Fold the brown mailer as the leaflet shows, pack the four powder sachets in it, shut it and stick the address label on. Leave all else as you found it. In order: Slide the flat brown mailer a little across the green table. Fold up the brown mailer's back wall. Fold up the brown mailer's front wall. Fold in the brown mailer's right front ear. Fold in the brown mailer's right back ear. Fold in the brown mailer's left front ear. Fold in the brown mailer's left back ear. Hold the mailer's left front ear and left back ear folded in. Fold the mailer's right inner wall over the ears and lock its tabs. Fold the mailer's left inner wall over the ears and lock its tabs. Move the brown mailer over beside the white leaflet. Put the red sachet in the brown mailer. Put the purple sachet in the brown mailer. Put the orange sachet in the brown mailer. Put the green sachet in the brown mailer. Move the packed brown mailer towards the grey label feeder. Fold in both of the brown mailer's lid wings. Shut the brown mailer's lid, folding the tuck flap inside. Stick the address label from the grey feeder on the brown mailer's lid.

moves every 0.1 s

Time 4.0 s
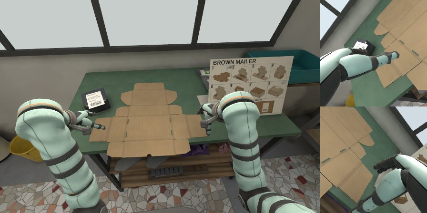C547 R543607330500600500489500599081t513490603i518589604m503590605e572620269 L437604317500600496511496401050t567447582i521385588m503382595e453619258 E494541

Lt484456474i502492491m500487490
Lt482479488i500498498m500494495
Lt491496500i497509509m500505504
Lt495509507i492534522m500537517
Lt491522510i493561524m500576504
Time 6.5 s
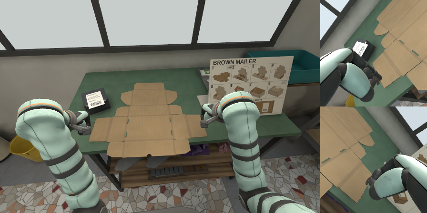C547 R543607330500600500489500599000t525544571i514546606m505537568e572620269 L437604317500600496511496401000t518463568i514460605m505463563e453619258 E494541

Rt494494497m500499494
R500499502501500500500i500497499 L499499502501501500500
R500504517504498501500t498498498i500496499m500500497 L495504520505504500500e437507496
R500509534508495502500 L491510537509507500500e399502493
R500510542511494502500 L487514544511508499500e418493492
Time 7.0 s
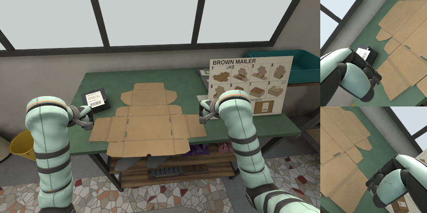C547 R543609338498600505486494599000t518537567i514542605m505537563e577618270 L435607327499600502505503400000t518463568i514460605m505463563e429620257 E494541

R501510543512494502500 L486514546513509498500
R502510543513493503500i500499500 L487512546514509498500
R503511543513493503500 L488512546514509499500
R503511542512494503500 L489512546514508499500
R501512541512494503500 L488513545513508499500
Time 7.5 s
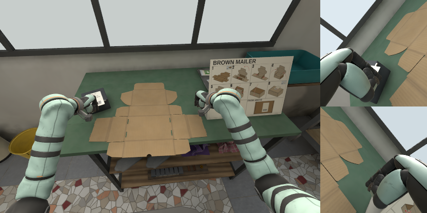C547 R544617365492596527474472592000t518537567i514540605m505537563e584614273 L428616356504596526488526404000t518463568i514460605m505463563e413615258 E494541

R501515534510495502500 L489516540512508499500
R501520525508497502500 L491520532510506499500
R501526513 L495527517507503500500
R500528502 L498531504
R500519499501499500500 L499530499
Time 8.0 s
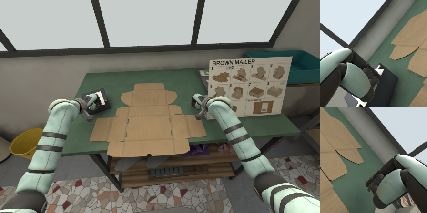C546 R544629376488593535471463588000t518537567i514540605m505537563e583614276 L425623369507592539481540410000t518463568i514457605m505463563e411613263 E494541

Li500499500
Li501503499
hold
R497503505 L497504506499500500500i500501500
Li499497501
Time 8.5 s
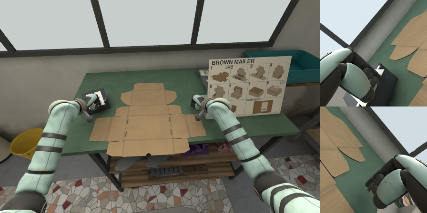C546 R544631376488593535470463588000t518537567i514540605m505537563e583614274 L425622369508591540481541411000t518463568i515462604m505463563e411613261 E494541

hold
Li500499500
Li499498501
R499498500 L499506500i499497501
L499506500499500500500
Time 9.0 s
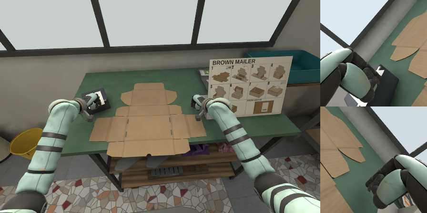C546 R544630376488593535470463588000t518537567i514540605m505537563e583614274 L425622369508591540481541411000t518463568i515462604m505463563e411612261 E494541

L499505500i499497501
L499504500
L499503499i499496501
L499502499i499496501
L499501499i499496501
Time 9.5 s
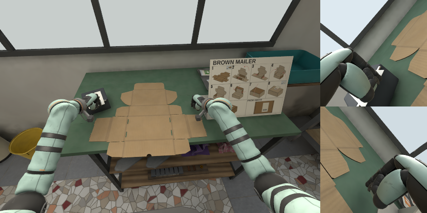C547 R544630375488593535470463588000t518537567i514540605m505537563e583614273 L426622368508591540481541411000t518463568i515461604m505463563e411613260 E494541

L499500499
L500499498
R496499498 L501499493
R492499497 L503498489500499501500i499496501
R491498497 L509500491503498504500
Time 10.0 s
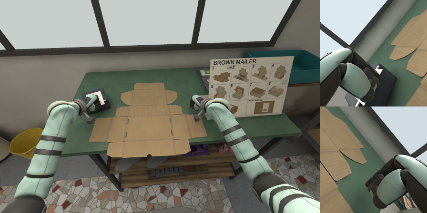C547 R542631374489593535470463588000t518537567i514540605m505537563e583614272 L427622365506591540481541411000t518463568i515460604m505463563e412614258 E494541

R491498497 L516503495506496508500i500499500
R491499497500501500500 L520505499508494511500
R491499498 L520508501508494512500
R491499498 L513514503506496508500i500499500
R491499497 L505521504i500499500
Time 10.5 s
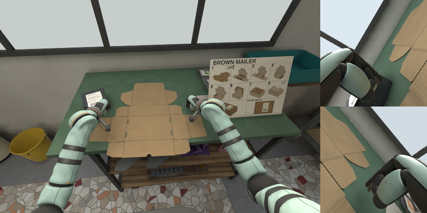C547 R537631374489593535471463588000t518537567i514540605m505537563e579616273 L434628366488585551481548414000t518463568i515462604m505463563e423620254 E494541

R494499498 L500515502i500499500
Li499497501
L500499499
hold
hold
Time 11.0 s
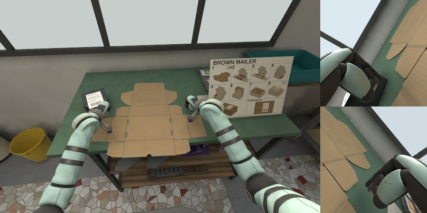C547 R536631373489593535471463588000t518537567i514540605m505537563e578616273 L435631366488585551481548414000t518463568i515461604m505463563e424620254 E494541

hold
R499498498 L499498499
L499497498
R500498498
hold
hold
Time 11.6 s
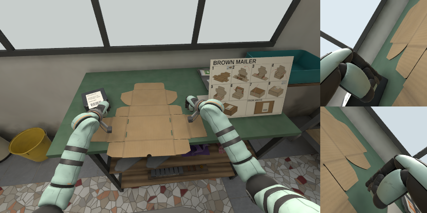C547 R536631373489593535471463588000t518537567i514540605m505537563e578616272 L434631366488585551481548414000t518463567i515461604m505463563e424620254 E494541

hold
R500512498 L501512499
R501524497 L501525498
R501520497 L500521498
R500511498 L500510499
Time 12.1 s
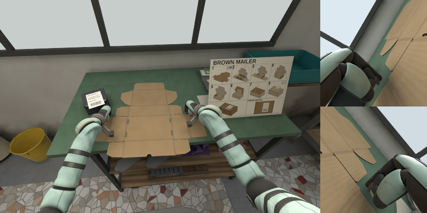C547 R536639372489593535471463588000t518537567i514540605m505537563e578617270 L435639366488585551481548414000t518463567i515461604m505463563e424621252 E494541

R500506499 L500506499
R500505499 L500505499
R500503499 L500503499
hold
hold
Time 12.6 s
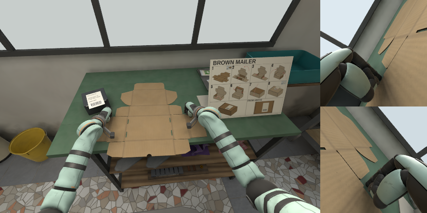C546 R536640373489593536471462588000t518537567i514540605m505537563e578618270 L435641366488585551481548415000t518463567i514460605m505463563e425621252 E494541

R500501500500500500500
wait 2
R496499495 L500499495
R492498490 L500499491
R491498487 L498499485500499500500i500499500e497503488
R491498484500499500500 L496499480e496504483
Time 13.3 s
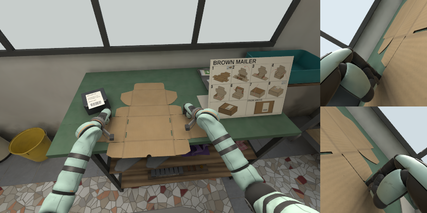C547 R534640369489593536471463588000t518537567i514541605m505537563e576619267 L434641362488585551482548414000t518463567i514459605m505463563e424622248 E494541

R492498483500498500500 L495498477500498500500e498506480
R493499483500498500500i500499500 L494499475500498500500
R493499483500498500500i500498499 L494499475500498500500i500499500
R494499483500498500500 L494499476500498500500
R494499484500498500500i500499500 L495499478500498500500
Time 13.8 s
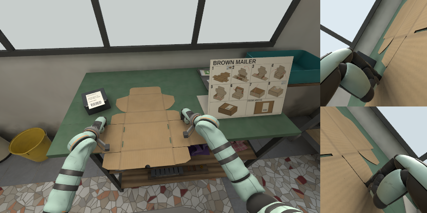C547 R530640361488593535468463587000t518537567i515539604m505537563e576622261 L432641351486585550485548414000t518463567i515461604m505463563e423626236 E494541

R495498487500498500500 L496499482500498500500
R497499493i500501500 L498499490
R500498499i500501500 L499498498
R505494507 L499493506
R511488512 L498486511
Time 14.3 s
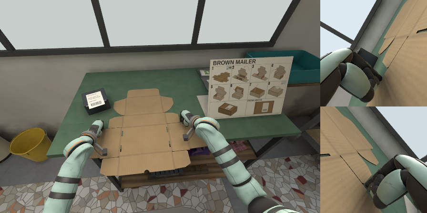C546 R529639359487593535467463587000t518537568i515539604m505537563e577622260 L430640347485585550486548413000t518463568i515462604m505463563e423626233 E494541

R519478511 L490477510i500499500
R525471507 L483472506
R517480503 L487480502i500499500
R505492500 Li499498501
L499497499
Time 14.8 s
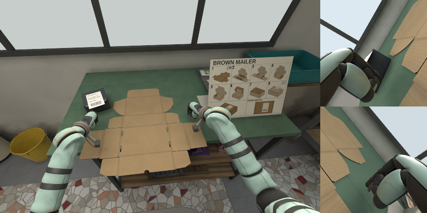C547 R538630362487593535467463587000t518537568i515540604m505537563e583619264 L425631350485585550486548413000t518463568i515462604m505463563e418624238 E494541

Li500499501
R500498500499500501500 L502498498500501500500i500498501
R499495501494503504500 L511496489497507499500
R498492503489506507500 L520493480494513497500
R497491504487507508500 L524492476493515496500
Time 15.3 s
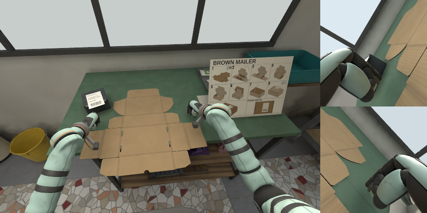C547 R537629363483595527473469591000t518537568i515540604m505537563e581618267 L429629345491588547479545413000t518463567i515460605m505463563e414623236 E494541

R497491504487508508500 L525492476492516496500
R497491504487508508500 L525493476492517496500
R498491505487507508500 L525492476492517496500
R498492505486507508500 L526492476492517496500
R498491504486507509500 L526493476492517496500
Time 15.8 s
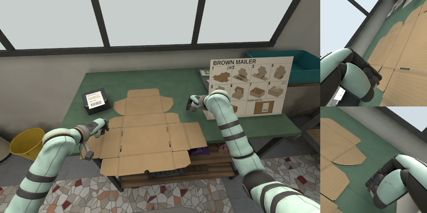C547 R535625365470595506490491599000t518537568i515540604m505537563e576615276 L444626332510594534455535417000t518463567i515460605m505463563e404618235 E494541

R498491504487508508500 L529496475493516497500
R498491504487508508500 L532500474495516498500
R499491504487507508500 L536505473496516499500e503502499
R498492504487507508500 L539509471497515500500
R498492504487507508500 L540510471498515501500
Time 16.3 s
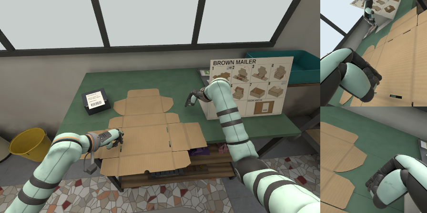C547 R534621367454588487503516599000t518537568i515540604m505537563e571610285 L463628317520596521434529431000t518463567i515460605m505463563e402618235 E494541

R498492503487507508500 L541511471499515501500
R497494504487508508500 L541511471498515501500
R495497506487508508500 L538512472498514501500
R491501508487507508500 L526516481499509500500e513507496
R488505510487507508500 L512520490500504500500e510506492
